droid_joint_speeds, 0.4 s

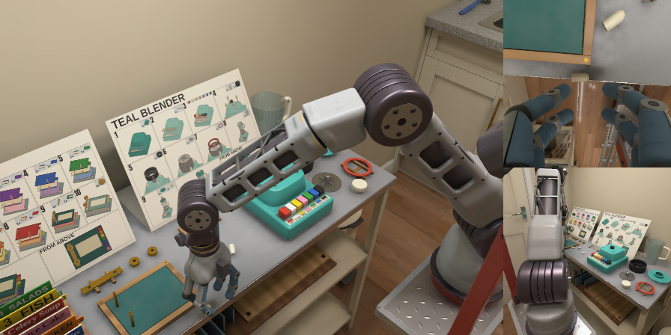R joints -55 38 89 5 57 137, 635 500 57, -11 -2 -99, 10 -100 1, 38, tips 18 -27 147, 18 27 147, -18 27 147, -18 -26 147. Torso joints 314. Base. Camera 139 881 924, 56 -54 -63, -68 -73 2

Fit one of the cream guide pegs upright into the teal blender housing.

[-0.03, 0.05, -0.03, 0.00, -0.03, 0.02, 0.70, 0.000, 0.000, 0.000, 0.000, 0.000, 0.000, 0.000, 0.000, 0.000, 0.000, 0.000, 0.000, 0.000, 0.000, 0.000, 0.000]
